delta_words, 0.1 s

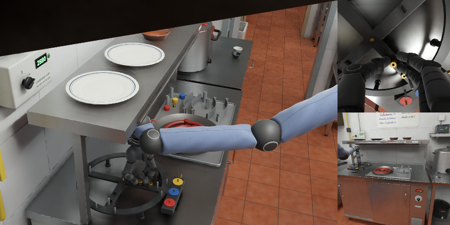R -63 999 1145, 1 100 -1, 86 0 51, 13, tips 0 -19 174, 15 15 176, -15 18 176. Base. Camera 1070, 3 51 86, 100 -5 0

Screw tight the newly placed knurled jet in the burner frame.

R right 0 close 13t500519491i500486494m500484494 B500500500
